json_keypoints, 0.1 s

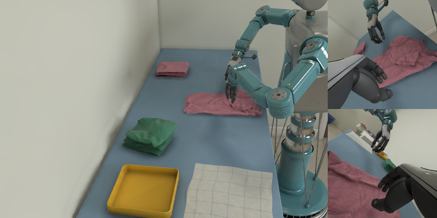R 394 -127 113, 13 30 -94, 41 85 33, 30, tips 15 24 124, 21 69 125, 4 69 125. L 390 139 141, 0 0 -100, -31 95 0, 27, tips 15 -26 125, 21 -67 125, 4 -68 125. Base. Camera 429 1620 966, 17 -84 -52, -98 -18 -4
{"right": {"points": [377.7, -164.0, 226.5, 383.6, -148.6, 105.0, 403.8, -106.3, 121.6], "thumb": [15.0, 24.4, 124.4], "index": [21.0, 68.8, 125.1], "middle": [4.1, 69.4, 125.3]}, "left": {"points": [389.8, 138.2, 261.1, 382.6, 160.8, 141.2, 397.1, 116.3, 141.1], "thumb": [14.7, -25.8, 124.6], "index": [21.3, -67.4, 125.1], "middle": [4.0, -67.9, 125.2]}, "base": [0.0, 0.0, 0.000]}

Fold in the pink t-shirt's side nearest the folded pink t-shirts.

{"right": {"points": [412.1, -174.6, 237.2, 414.0, -169.6, 114.8, 436.7, -127.1, 127.0], "thumb": [15.2, 24.3, 124.4], "index": [21.0, 68.9, 125.1], "middle": [4.1, 69.5, 125.3]}, "left": {"points": [390.0, 138.2, 261.2, 382.9, 160.6, 141.2, 397.2, 116.4, 141.1], "thumb": [14.9, -25.8, 124.6], "index": [21.3, -67.5, 125.1], "middle": [4.1, -67.7, 125.1]}}
